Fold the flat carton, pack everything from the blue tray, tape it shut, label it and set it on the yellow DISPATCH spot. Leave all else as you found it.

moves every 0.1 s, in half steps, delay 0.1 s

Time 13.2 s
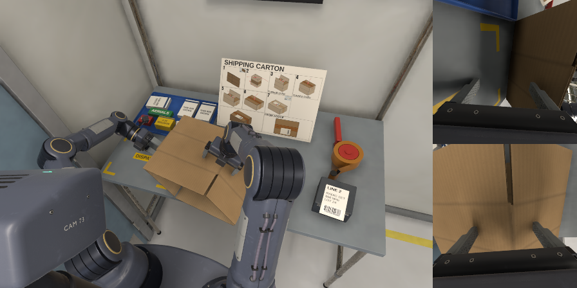C552 R479709386467593517582538457110e513607315 L421728417577550460544413477099e358661373

R506500493507500514500 L485490505497502493500
R517486487515500526500 L498486498493502486500
R532480483517500532500 L521484486492500482500
R544480479517500532500 L538484478492500482500
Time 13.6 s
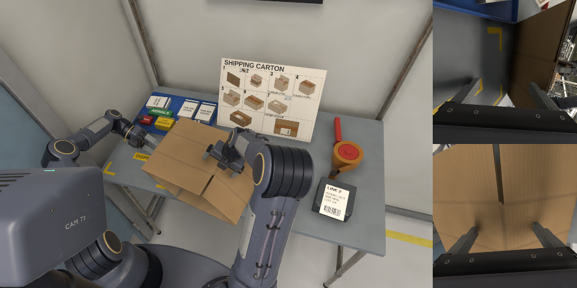C552 R479711386458588522578547459110e520609314 L416726419579545458539411479099e359665374

R546482475517500534500 L547484473489500483500
R545484473517500534500e587528460 L549484472489500483500e494516499
R545486473517500532500 L552486470492500482500
R542488475517500532500 L552486470492500482500
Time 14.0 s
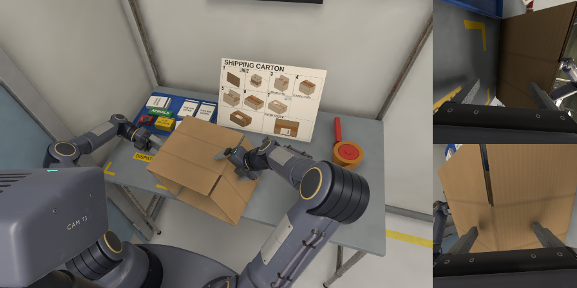C552 R489707381438572532563570466110e540613305 L426723414584531455527405486099e357668374

R544492477517500534500 L554484471492498482500
R544494477517500534500 L555484471492498482500
R540496478517500532500 L554488471491500484500
R538498478517500532500 L551488472491500484500
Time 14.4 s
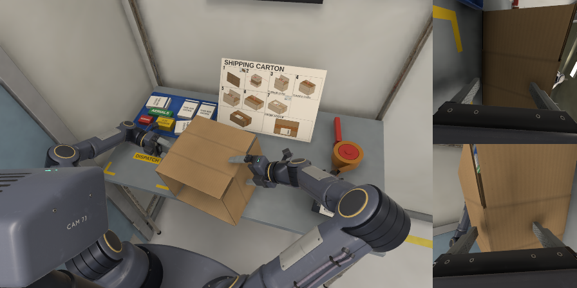C552 R498705376423549541543587476110e556622296 L437720408588516454514401492099e357671373

R531502482517500532500 L547486473492500482500
R521504486518500531500 L542488475491500484500
R510502492510500519500 L524492485494500490500
hold
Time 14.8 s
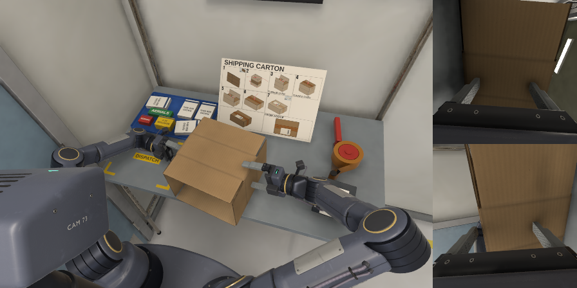C552 R505705373414524546521597489110e567635291 L448718403588502453502400499099e358676374

hold
hold
hold
R498500500 L505498495
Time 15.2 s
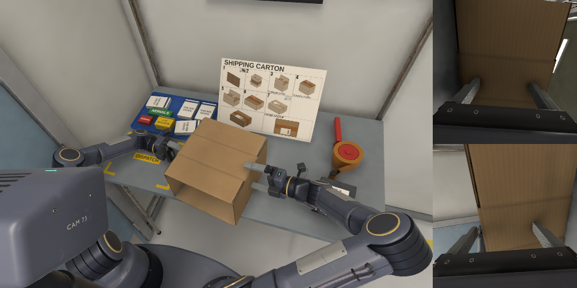C552 R505705372414521546519598490110e568637291 L449717402589500453500400500099e358676374

R494498501 L510498492
R494494501 L510496494
R494488501500498502500 L508488493
R497472503496498507500 L508472493493500503500
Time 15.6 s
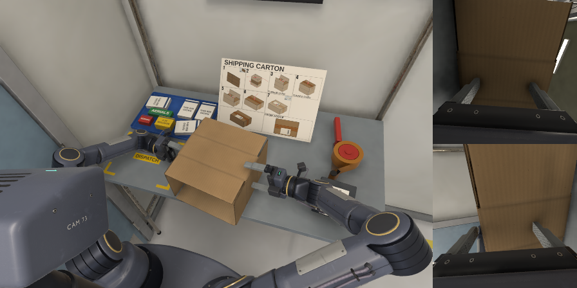C552 R506705372414522546520597489110e568636291 L449717402589501454501400500099e358676374

R503454507489498514500 L510454492484500507500
R512444513478498526500 L514444491471498512500
R521444517468498534500 L519440490459496520500
R530448523458498540500 L523442489452494522500
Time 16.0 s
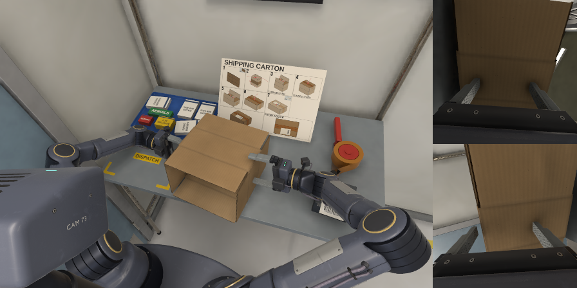C552 R509696374411518542508597476110e566633291 L451708401589500455509402516099e358669374

R533452526456498542500 L525444487448492523500
R535462526454500543500 L527450488445492525500
R535474526452502541500 L527460488445494525500
R533488526450502540500 L527470488444494522500e511468496
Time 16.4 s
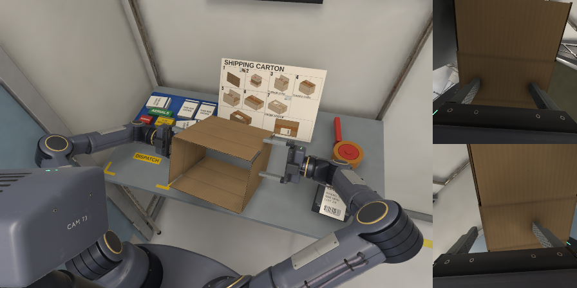C552 R518688380408506538483582445110e565634296 L455697400591501459524418552099e359656372

R533498526449504538500 L527480488444492522500
R532512521447506535500 L529490488444492522500
R529522519448508532500 L527500490444492521500
R525532516449510528500 L525510489447492519500
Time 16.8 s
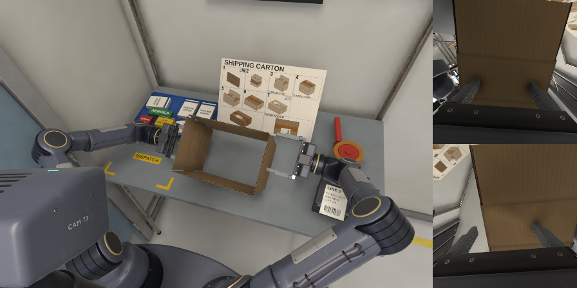C552 R526689384408498539465548420110e566640301 L460694398593501464532452582099e361650371

R522540513451510526500 L523518491449494517500
R516544510454510523500 L520522492451496516500
R512544509459510518500 L518524494458496513500
R503536505473508510500 L511524494473496510500
